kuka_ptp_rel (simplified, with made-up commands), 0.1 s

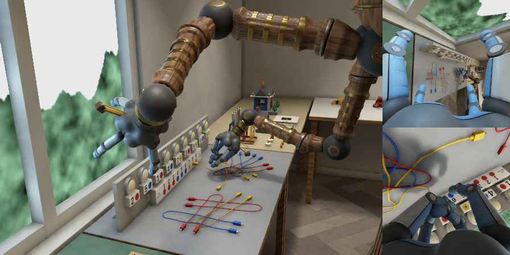R joints 8 6 6 101 27 -77 -44, 719 -262 77, 55 32 -77, 66 40 64, 0, tips 0 18 150, 22 0 179, 0 -24 111, -23 0 179. L joints -5 103 112 104 -61 -114 57, 704 454 439, 61 -61 -51, 56 -13 82, 195, tips 0 110 179, 110 0 179, 0 -110 179, -110 0 179. Torso joints 424. Base. Camera 186 1275 747, 37 -88 -29, -93 -38 -3

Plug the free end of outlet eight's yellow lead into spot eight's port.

R: PTP_REL {A1 0.36, A2 0.32, A3 -0.22, A4 -0.29, A5 2.44, A6 -3.41, A7 -5.30}
